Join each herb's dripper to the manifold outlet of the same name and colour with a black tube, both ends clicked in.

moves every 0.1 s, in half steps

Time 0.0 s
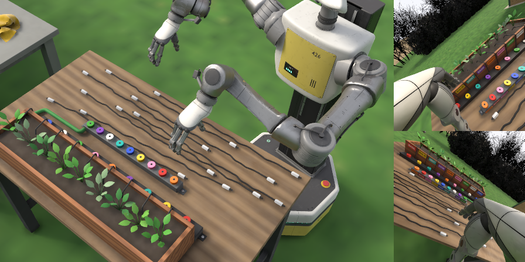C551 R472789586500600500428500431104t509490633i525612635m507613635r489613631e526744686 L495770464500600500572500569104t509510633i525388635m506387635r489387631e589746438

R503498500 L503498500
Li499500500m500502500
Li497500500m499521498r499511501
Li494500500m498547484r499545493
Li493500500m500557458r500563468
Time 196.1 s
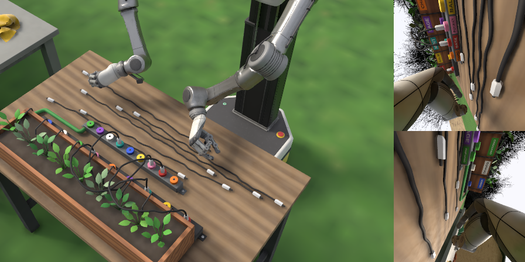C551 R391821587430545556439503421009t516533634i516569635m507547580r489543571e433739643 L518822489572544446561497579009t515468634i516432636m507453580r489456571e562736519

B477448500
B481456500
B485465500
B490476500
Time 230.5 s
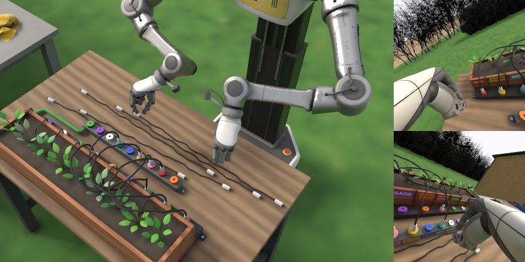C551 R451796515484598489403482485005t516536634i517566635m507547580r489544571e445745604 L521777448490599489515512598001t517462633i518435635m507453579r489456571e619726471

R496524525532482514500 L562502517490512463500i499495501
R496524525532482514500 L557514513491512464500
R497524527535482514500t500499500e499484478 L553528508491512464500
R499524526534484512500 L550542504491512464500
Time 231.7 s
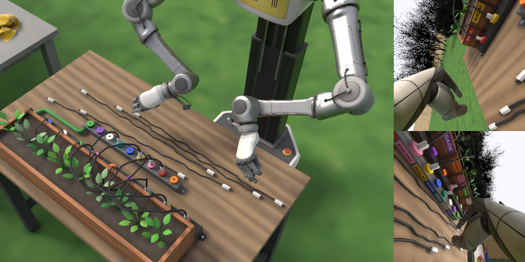C551 R447812533450575543423485438009t516533634i516568635m507547580r489544571e447742595 L555802447553576463548509587009t516467634i517431636m507453580r489456571e620728472

R497528530532482514500 L549558499491512467500
R497528530532482514500 L549556499490512465500
R497528530534484512500 L549556499490512465500
R498528528534484512500 L546556499491512467500
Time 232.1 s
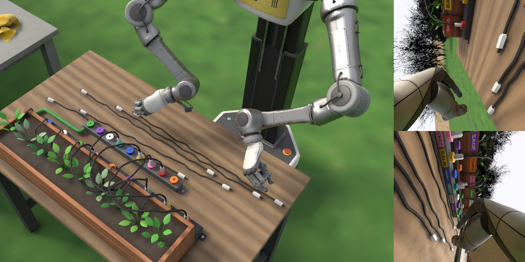C551 R446818539438558553433495426009t516533634i516568635m507547580r489544571e449743592 L566814446566558453557502582009t516467634i517431636m507453580r489456571e618734475

R499524526528486512500 L542548499492510471500e484524512
R498518521520490507500 L533536501495508479500
R499510513512494503500 L520518500496504488500
hold
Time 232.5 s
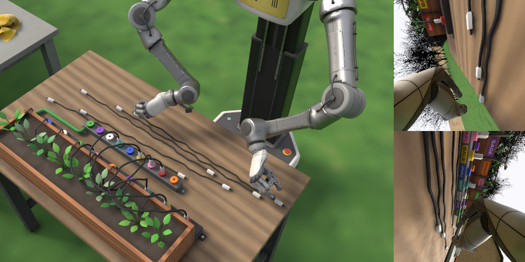C551 R445822543430545556439504421009t516533634i516568635m507547580r489544571e451744590 L573821445572544447561496579009t516467634i517431636m507453580r489456571e616738477

hold
L500498503
hold
hold
R490528510 L504510499
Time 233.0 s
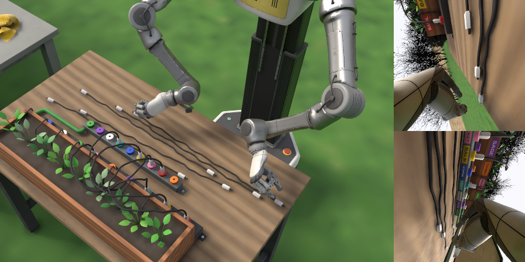C551 R446822543430545556439504421009t516533634i516568635m507547580r489544571e451744590 L573822445572544447561496579009t516467634i517431636m507453580r489456571e616738477

R482554516498498501500e515522504 L509522499
R485556516 L512528496
R493536508498500501500 L512526496
R504522509500506500500 L510524497
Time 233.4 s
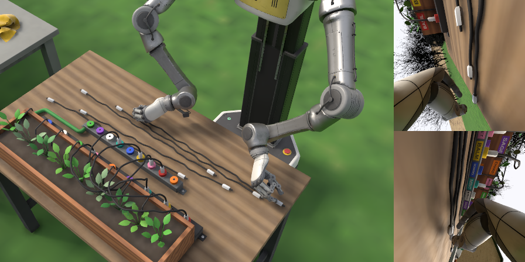C551 R443832545430544555439503421009t516533634i516568635m507547580r489544571e454749591 L575827444572544447561496579009t516467634i517431636m507453580r489456571e616741478

R509510513500510500500 L509522499
R511502515500512500500 L507520500
R513500515500512500500 L506518501
R513500515500510500500 L501514502
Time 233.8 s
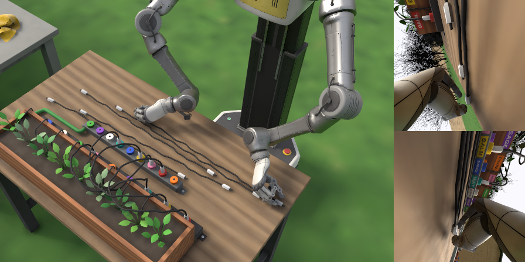C551 R445833548434544561433503426009t516533634i516568635m507547580r489544571e457752592 L576832443572544447561496579009t516467634i517431636m507453580r489456571e616744480

R512502516500508500500 L500510503
R507508510 L500506503
R504514505 L501504502
R496510498 L500508500500498500500
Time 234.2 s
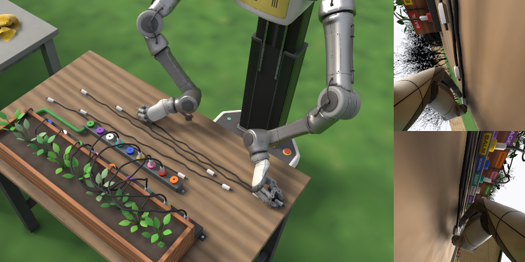C551 R447835550436544563431503428009t516533634i516568635m507547580r489544571e458754592 L576834443572544447561496579009t516467634i517431636m507453580r489456571e615745481

R494506495 L498514501e486508505
R494502495 L498512501e488506504
R499504498 Le493502500
Ri500503500
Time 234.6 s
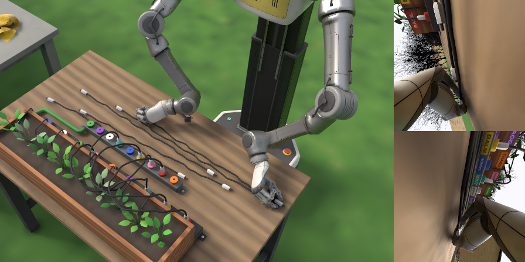C551 R446836549436544563431503428008t516533634i517566635m507547580r489544571e459754591 L576836443573544447560497580009t516467634i516431635m507453580r489456571e614746482

L500504500
Rt500502500i500501501 Lt500498500i500501500
Rt501505500i500499501 Lt501495500i501504500
Rt501505500i500498501 Lt501495500
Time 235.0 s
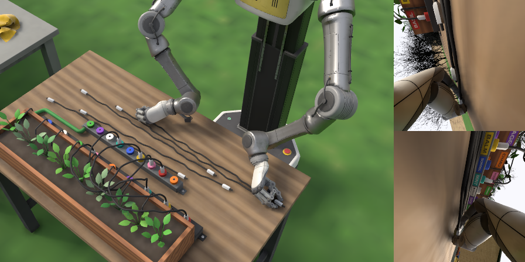C551 R446836549436544563431503428006t516534634i517566635m507547580r489544571e459754591 L576836443572544447560497580007t516465635i516432636m507453580r489456571e613746482

Rt501505500i501496500 Lt501495500i501505500
Rt501505499i501496499 Lt501495500i501506500
Rt501516495i502486495m500500497r500500498 Lt500495498i501506498
Rt503525490i505476490r500500497 Lt502485494i503516494m500500498r500500498
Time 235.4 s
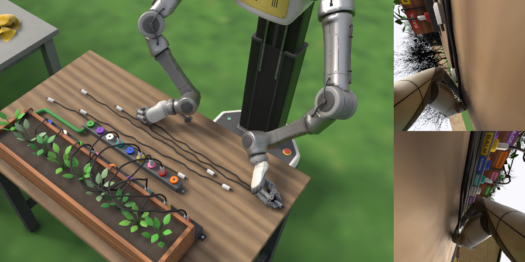C551 R446836549436544563431503428003t516537635i517565635m507547580r489544571e459754591 L576836443572544447560497580003t516462635i516433636m507453580r489456571e613746482

Rt503527488i505473487m500500496r500500497 Lt503475490i505526489m500500496r500500497
R504506502t503527488i503473487m500500497r500500497 L502502503t503474489i506529487r500500497
R508504501t503526489m500500497r500500497 L499494506t502476490m500500497r500500497
R507484500t502525490i503472488m500500497r500500497e489486495 L496482508t502476490m500500497r500500497
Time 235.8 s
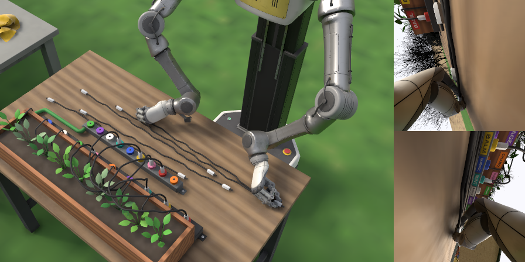C551 R446835549436544563431503428000t517540633i518564635m507547575r489544566e459754591 L576835443572544447560497580000t517459633i517435635m507453576r489456568e614746481

R510460497t502525489m500500497r500501497e481474494 L493458510t502476490i505528488m500500497r500500497
R510446497t502523491i504476490m500500497r500501497e479472495 L492446513t501483493i504521492m500500497r500500497
R509452499t501521492i504478491m500500497r500501497e485478496 L494452512t501486495i503517494m500500497r500499497
R506466498t501524490i505476489m500500497r500501497 L495464506500500500500t501483494i502520493m500500497r500499497
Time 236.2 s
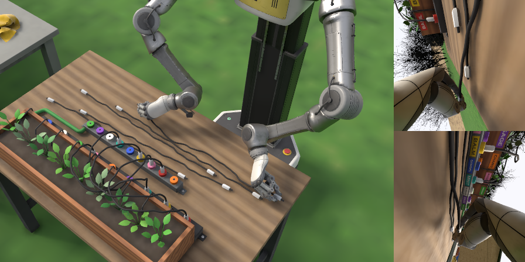C551 R447826548436544563431503428000t517539634i517564635m507548571r489545563e455749591 L575827445572545447560497580000t517460634i518435635m507453572r489456564e616741478

R503482498t500522491i504477490m500500497 L495480504t501484495i502518494m500500497r500499497
R500492500500500500500t499514495i503485495m500501497r500501498 Lt501489497i502513496m500500497r500499498
R501498502t498512496i502488496r500501499 Lt501489496m500499498
Rt498512496 Lt501488496m500499498r500498499
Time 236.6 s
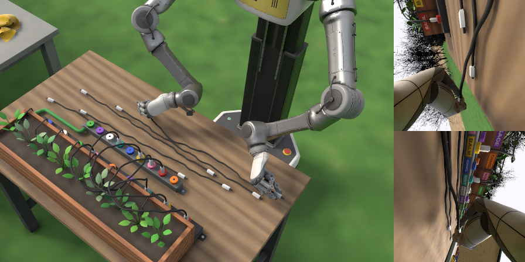C551 R448824547436544563431503428001t517539634i517564635m507549568r489546560e454748591 L574824445572545447560496580001t517461634i517435635m507452569r489454561e616740478

Rt497512496 Lt501488496
Rt497512496 Lt501488496
Rt497512496 Lt501488496
Rt497513496 L500500503t501488496
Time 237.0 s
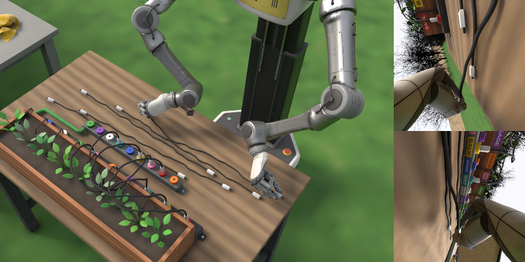C551 R448824547436544563431503428002t517538634i517564635m507549567r489546560e454748591 L574824445572545447560496580001t517461634i517435635m507452567r489453560e616740478

Rt496513496 Lt501488496
Rt496513496 Lt501488496
Rt495513496 Lt501488496
Rt495513496 Lt501488496
R500494503496502498500t496518493i504482493 L497490502501500502500t501483494i503517494
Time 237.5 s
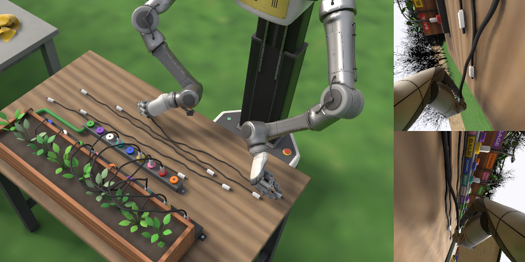C551 R448824547436545563431503428002t516538634i517564635m507549567r489546560e454748591 L574825445572545447560496580001t517461634i517435635m507452567r489453560e616740478

R498484501494504495500t496519493i504481493 L495478504505496506500t501482493i503518493
R498466501490506490500t496519493 L492458506508492514500t502481493i504519493
R499448498483508483500t495519493 L486436508513488521500t502481494e522456479
R499436498477512479500t495521492i501480492 L478420511516486525500t502480493i503521492e524448478
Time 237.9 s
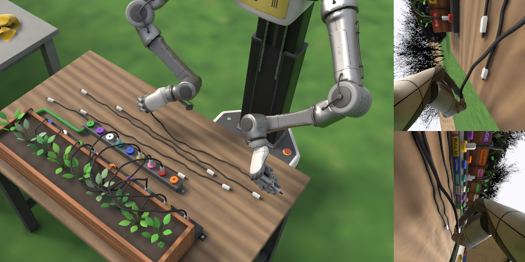C551 R448817546444556561428503431001t517539634i520563635m507549567r489546560e449744594 L571815447569556455556497583001t517460634i519435636m507452567r489453560e620735475

R498430497476514478500t496525489i501476489 L469414515516484528500t503476490i503525489e522448479
R498428494475514476500t497529487i503472487 L464414519517484530500t503472487i504529486
R500428490475514476500t498532485i501469485e465464530 L461416521518484529500t504468485i507532484
R500428490475516476500t498535482i500467482e468464528 L459416522518484529500t504465482i507536481
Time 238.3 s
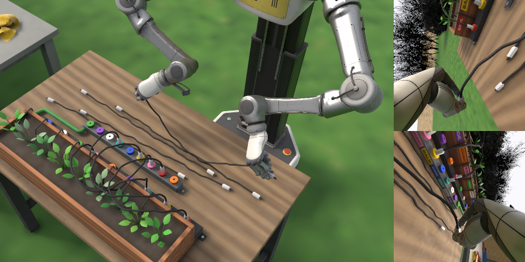C551 R448803544461575554422504438000t517540634i518563635m507549567r489546560e440737602 L563799451559575471547497588000t517460634i517436635m507452567r489453560e625725471

R500430490475516476500t499539479i506461477 L459418522518484529500t505462479i508539478
R500430490475514476500t499538480 L458416521520482530500t504465482i507536481
R500430490475514476500t499538480e470452527 L459416522520482530500t503473488i505530486e506464491
R500430493475514476500t498535482i506463479e468440524 L459422522518484529500t502481493i504522491m500499499r499500499e501466492
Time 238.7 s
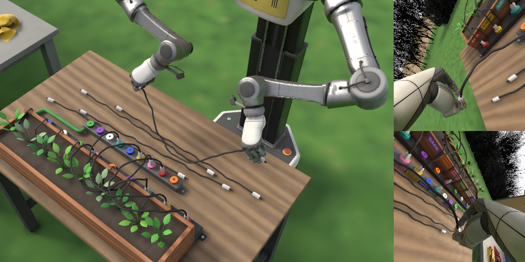C551 R449789541481589542417508445000t517540634i518563635m507549567r489546560e434729609 L554782456544589489537494593000t517459634i518435635m507452567r489453560e627717470

R500430493477514475500t496529487i505469485e474450529 L456426525518484529500t502481493e497474492
R501432492477514475500t495528487i504470485e480468534 L450432526520484530500t502482493i502520492e491482494
R500432490474514474500t493520492i504477491m500501499r499501499e484474536 L446438527518484531500t502482493m500500501
R499436486474514474500t493518493i503480492r500501500e486476532 L441446528517484530500t502482493r500500501
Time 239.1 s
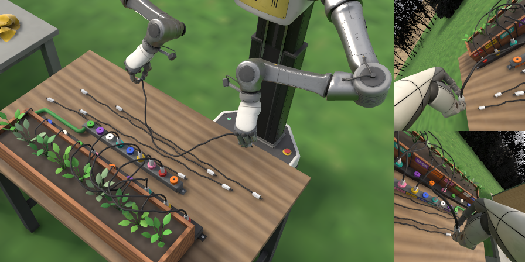C551 R450776538501597525414514452000t517539634i525562636m507549567r489547559e429721616 L542770462524597505528488595001t517460634i519435635m507451567r488453559e627713468

R500440480475514476500t493518493i498483493m499500500 L437452529518484529500t502482493
R501442474475514476500t494518493i495485494m500499501 L432458529520484530500
R500446470475514476500t494519493i502481493r500499500 L431460531520484530500t503480492i502521491
R502448466474514474500t493518493i503480492 L432462532518484531500t504476490i503525489
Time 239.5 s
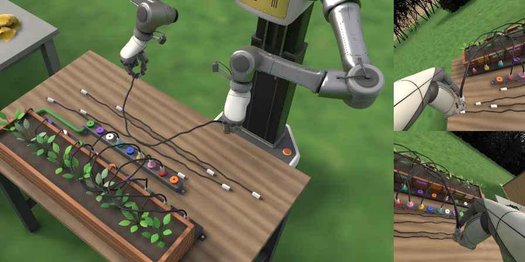C551 R451764532520598507412521457001t517539634i518564636m507548567r489547560e428717621 L527761468502598520520480596001t517460634i517436635m507451567r488453560e621714468

R503450463474514474500t493518493 L430462533518484531500t504472488i504529487
R503452463475514476500t494522491i504476489 L433464534518484531500t505468485i507532484
R502452462475514476500t495527489i505472487 L432464532517484530500t505465482i507535481e465516503
R497460455476514480500t496531486i506469484 L433474524514484527500t506462480i508538479e464518504
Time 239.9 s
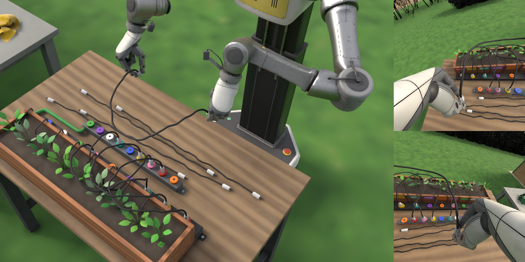C551 R452754522537592487412530462001t517539634i517563635m507548567r489546560e427717623 L511753475478592531514471595000t517459634i517436635m507451567r488453560e614718469

R487474448478512486500t495530487i506470485e510526483 L435486510508482524500t506462480e460522507
R473494436481510494500t493523491i504477490e514530468 L441504491500482520500t506463480
R461512422482510503500t493527488i504473487 L448520473492482513500t506463480
R453524415485508511500t495531486i506469485 L454536464487480509500t505463480i508539478
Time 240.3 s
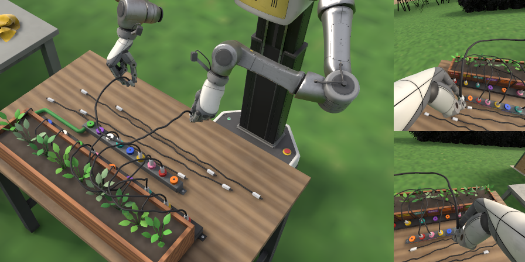C551 R445754507538588473411527465001t517539634i518563635m507548567r489546560e429722618 L498755472464589527505473596000t517459633i517436635m507451567r488453560e606722470

R450532415487508512500t495535483i506466481 L459546463484480509500t505463480
R454542420486508515500t496538481i506463479 L466556470483480507500t505463480
R460558428486510515500t496539479i506462477 L474568482481478509500t505463480
R466574436486510515500t496539479e532544459 L480578490481478509500t505463480e476554528
